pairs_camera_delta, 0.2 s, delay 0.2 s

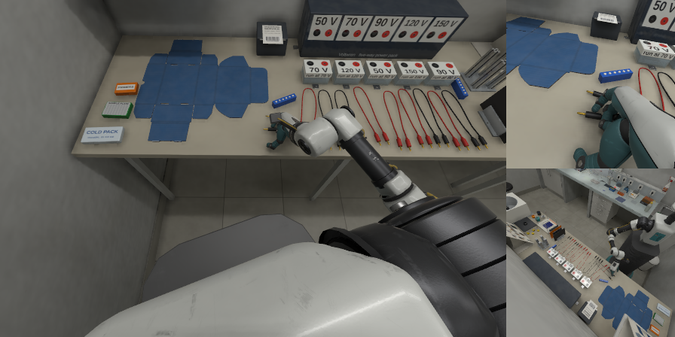R 59 -109 694, -48 30 82, 19 -88 43, 42, tips 16 8 118, 15 87 119, 6 44 74, -10 40 66, -21 39 60. Base. Head -20 60. Camera 582, 2 -44 -90

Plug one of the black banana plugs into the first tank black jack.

position x=+2 y=-1 z=+5 rotation rx=+0.0 ry=-2.6 rz=-5.9 grip=-8 thumb thumb_x=-1 thumb_y=+5 thumb_z=-9 index index_x=+0 index_y=-6 index_z=-9 middle middle_x=+0 middle_y=+0 middle_z=+0 ring ring_x=+0 ring_y=-1 ring_z=+0 little little_x=+0 little_y=+0 little_z=+0 | base forward=+0 left=+0 turn_left=+0.0
